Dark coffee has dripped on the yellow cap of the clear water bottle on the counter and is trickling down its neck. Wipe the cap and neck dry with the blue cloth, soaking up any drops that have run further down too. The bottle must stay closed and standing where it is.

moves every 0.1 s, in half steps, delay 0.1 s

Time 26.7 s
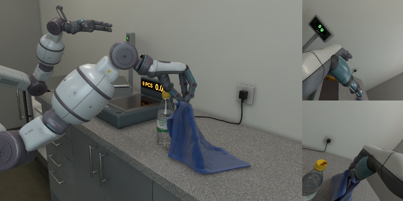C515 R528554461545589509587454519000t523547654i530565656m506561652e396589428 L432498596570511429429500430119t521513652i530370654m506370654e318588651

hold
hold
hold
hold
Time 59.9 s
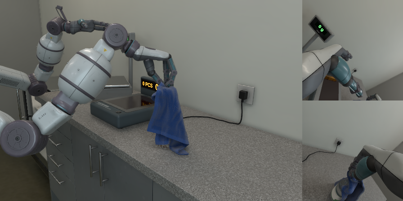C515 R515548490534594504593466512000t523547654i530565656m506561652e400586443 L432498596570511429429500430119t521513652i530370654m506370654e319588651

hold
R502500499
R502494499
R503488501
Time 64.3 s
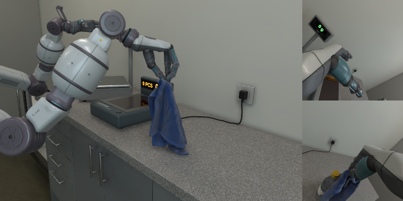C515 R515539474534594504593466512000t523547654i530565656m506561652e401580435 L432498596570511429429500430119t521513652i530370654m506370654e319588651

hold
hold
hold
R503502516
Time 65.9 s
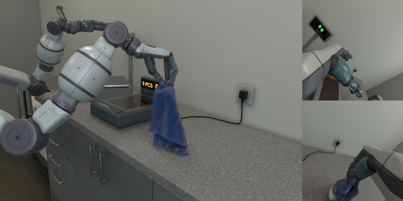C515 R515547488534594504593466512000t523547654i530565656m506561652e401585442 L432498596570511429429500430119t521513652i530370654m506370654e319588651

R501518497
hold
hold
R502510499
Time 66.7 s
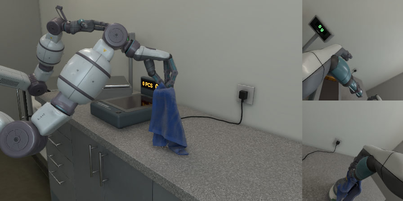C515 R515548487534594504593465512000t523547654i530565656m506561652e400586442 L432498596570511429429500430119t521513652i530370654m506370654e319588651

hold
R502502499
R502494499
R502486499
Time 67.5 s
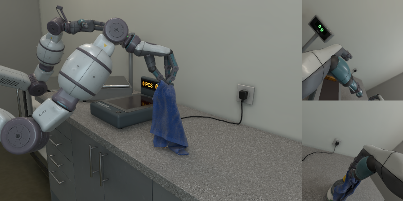C515 R515543485534594504593466512000t523547654i530565656m506561652e402582442 L432498596570511429429500430119t521513652i530370654m506370654e319588651

R494490450
R492496446
R493496454
R497498475
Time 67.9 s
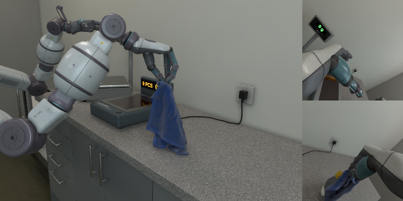C515 R514541475534594505593466512000t523547654i530565656m506561652e401582436 L432498596570511429429500430119t521513652i530370654m506370654e318588651

hold
R500500500
hold
hold
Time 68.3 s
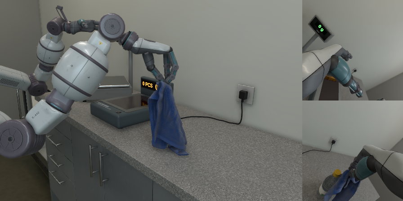C515 R514541474534594504593466512000t523547654i530565656m506561652e401582435 L432498596570511429429500430119t521513652i530370654m506370654e319588651

hold
hold
hold
R500500500
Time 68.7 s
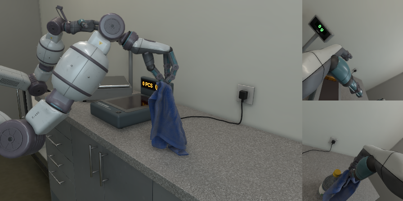C515 R514541474534594504593466512000t523547654i530565656m506561652e401582435 L432498596570511429429500430119t521513652i530370654m506370654e319588651

hold
hold
hold
hold
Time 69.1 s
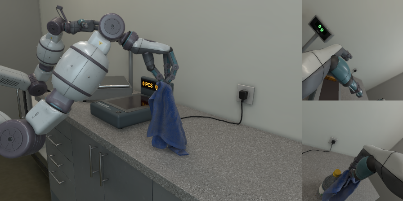C515 R514541474534594504593466512000t523547654i530565656m506561652e401582435 L432498596570511429429500430119t521513652i530370654m506370654e319588651

hold
hold
hold
hold
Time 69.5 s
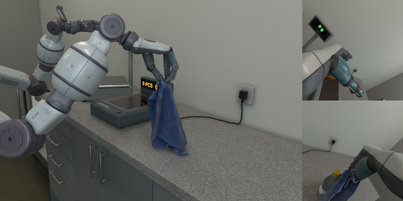C515 R514541474534594504593466512000t523547654i530565656m506561652e401582435 L432498596570511429429500430119t521513652i530370654m506370654e319588651

hold
hold
hold
hold
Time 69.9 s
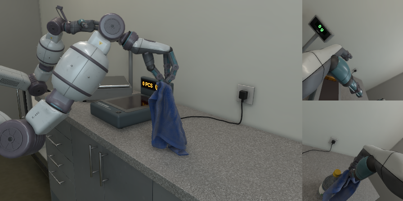C515 R514541474534594504593466512000t523547654i530565656m506561652e401582435 L432498596570511429429500430119t521513652i530370654m506370654e319588651

hold
hold
hold
hold
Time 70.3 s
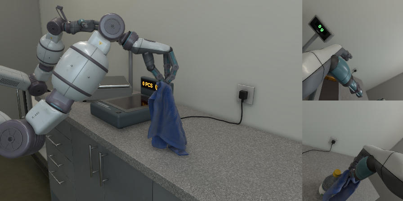C515 R514541474534594504593466512000t523547654i530565656m506561652e401582435 L432498596570511429429500430119t521513652i530370654m506370654e319588651

hold
hold
hold
hold
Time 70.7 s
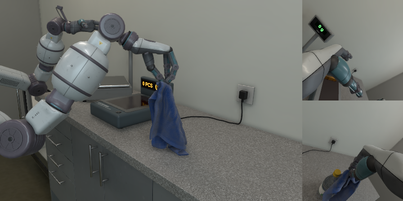C515 R514541474534594504593466512000t523547654i530565656m506561652e401582435 L432498596570511429429500430119t521513652i530370654m506370654e319588651

hold
hold
hold
hold
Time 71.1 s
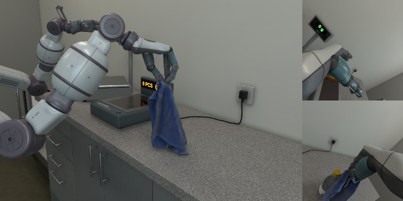C515 R514541474534594504593466512000t523547654i530565656m506561652e401582435 L432498596570511429429500430119t521513652i530370654m506370654e319588651

hold
hold
hold
hold
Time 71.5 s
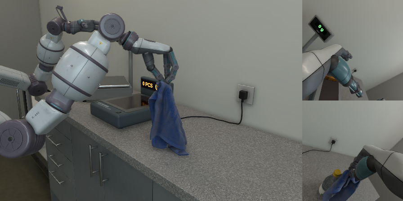C515 R514541474534594504593466512000t523547654i530565656m506561652e401582435 L432498596570511429429500430119t521513652i530370654m506370654e319588651

hold
hold
R501516506
R504532513
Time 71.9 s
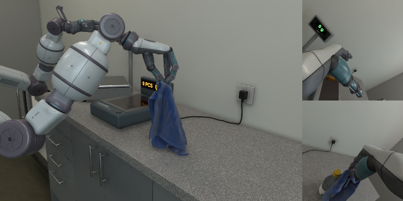C515 R514542474534594504593466512000t523547654i530565656m506561652e400583435 L432498596570511429429500430119t521513652i530370654m506370654e319588651

R509546518
R514546515
R524536513
R535518512
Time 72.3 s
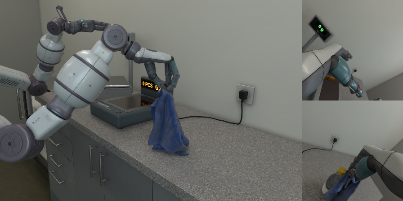C515 R517551478534594504593466512000t523547654i530565656m506561652e399587437 L432499596570511429429500430119t521513652i530370654m506370654e319588651

R543508510
R545504510
R538506506
R525508501
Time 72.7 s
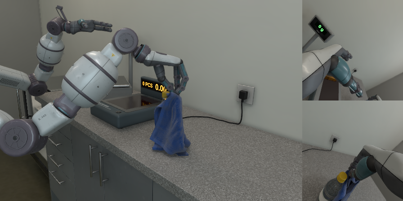C515 R526552480533594504593466512000t523547654i530565656m506561652e401582441 L432498596570511429429500430119t521513652i530370654m506370654e319588651

R497508495
R471506490
R457504485
R455502486
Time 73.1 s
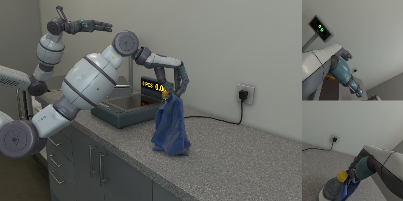C515 R522553478534594504593466512000t523547654i530565656m506561652e400586438 L432498596570511429429500430119t521513652i530370654m506370654e319588651

R456506488
R456506492
R457506499e485520478
R458504509
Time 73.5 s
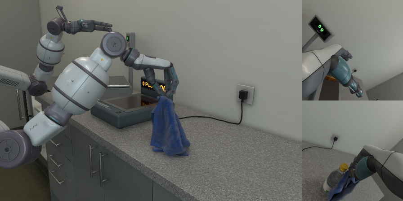C515 R513555476534594504593465512000t523547654i530565656m506561652e396592434 L432498596570511429429500430119t521513652i530370654m506370654e319588651

R462506523
R471508532
R487512520
R503512496
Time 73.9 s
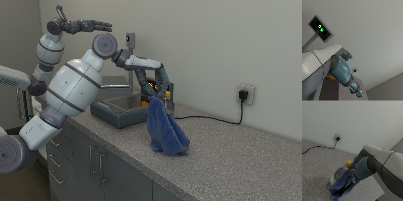C515 R507556481534594504593465512000t523547654i530565656m506561652e394595434 L432498596570511429429500430119t521513652i530370654m506370654e319588651

R517512476
R527508469
R536506478
R542506491
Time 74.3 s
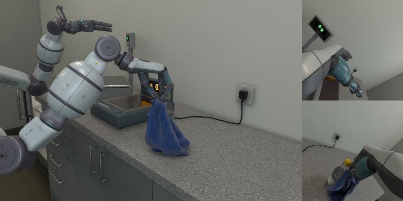C515 R512558476534594504593466512000t523547654i530565656m506561652e395594433 L432498596570511429429500430119t521513652i530370654m506370654e318588651

R544506503
R545508510
R543510510
R538510506
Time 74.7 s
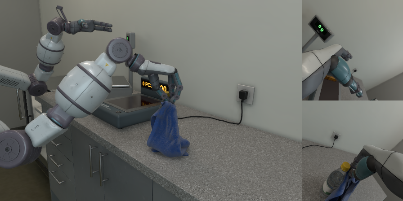C515 R521560477533594504593466512000t523547654i530565656m506561652e397590436 L432498596570511429429500430119t521513652i530370654m506370654e319588651

R511512499
R481514493
R463514487
R456510483
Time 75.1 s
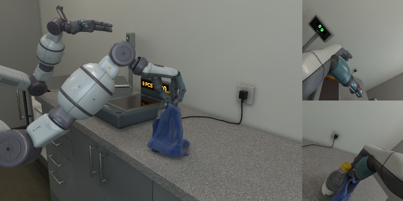C515 R520563476534594504593466512000t523547654i530565656m506561652e396593435 L432498596570511429429500430119t521513652i530370654m506370654e319588651

R456508488
R456508497
R457510507
R460508513
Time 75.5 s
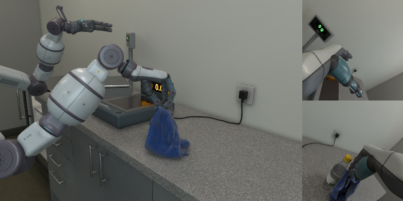C515 R511564475534594504593465512000t523547654i530565656m506561652e391599431 L432498596570511429429500430119t521513652i530370654m506370654e319588651

R474514510
R494516501
R516516488
R532512480
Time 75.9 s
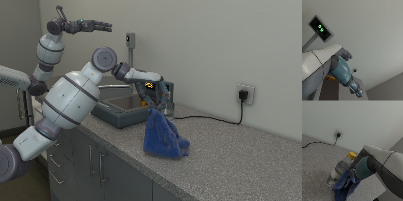C515 R508567475534594504593466512000t523547654i530565656m506561652e390601430 L432498596570511429429500430119t521513652i530370654m506370654e319588651

R538508482
R535506490
R522502496
hold
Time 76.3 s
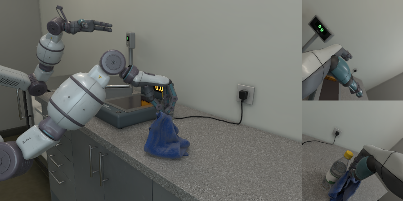C515 R515568473533594504593466512000t523547654i530565656m506561652e392598431 L432498596570511429429500430119t521513652i530370654m506370654e319588651

hold
hold
hold
hold
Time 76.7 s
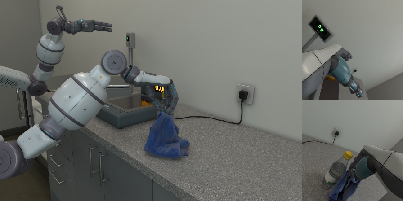C515 R515568473534594504593466512000t523547654i530565656m506561652e391598431 L432498596570511429429500430119t521513652i530370654m506370654e319588651

hold
R502500499
R514496489501498497500
R532492474501494493500
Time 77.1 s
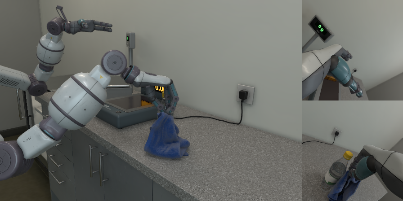C515 R516568472534594505593465512000t523547654i530565656m506561652e392598431 L432498596570511429429500430119t521513652i530370654m506370654e319588651

R549486459501492488500
R560486449502490486500
R555484453502490486500
R543488464503492488500
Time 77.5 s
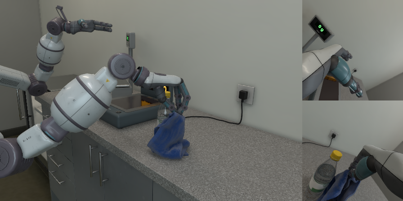C515 R528565463542591508589458518000t523547654i530565656m506561652e393594428 L432498596570511429429500430119t521513652i530370654m506370654e318588651

R523492482
hold
R500498500
hold
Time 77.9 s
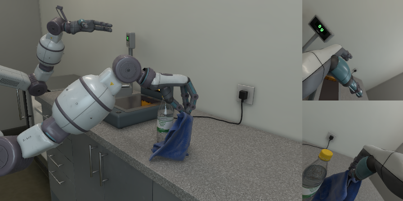C515 R531564461544589510587455519000t523547654i530565656m506561652e394593427 L432498596570511429429500430119t521513652i530370654m506370654e319588651

hold
R500500500
R500500500
hold
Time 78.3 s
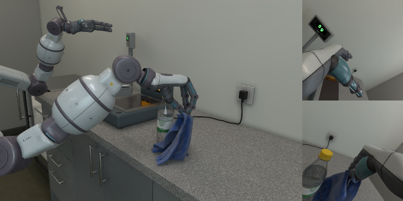C515 R531564461544589510587455519000t523547654i530565656m506561652e394593427 L432498596570511429429500430119t521513652i530370654m506370654e319588651

hold
hold
hold
hold
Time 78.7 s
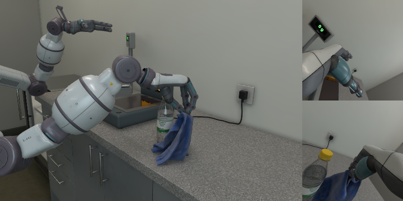C515 R531564461544589510587455519000t523547654i530565656m506561652e394593427 L432498596570511429429500430119t521513652i530370654m506370654e319588651

hold
hold
R509498487500496500500
R519494475500492500500
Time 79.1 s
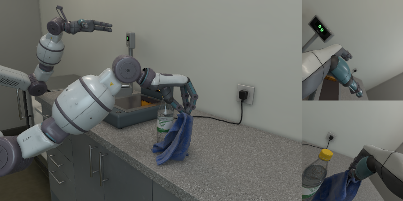C515 R531564460544589510587455520000t523547654i530565656m506561652e394592426 L432498596570511429429500430119t521513652i530370654m506370654e319588651

R526488463500490500500
R529486459500490500500
R531476458500488500500
R530470461500488500500
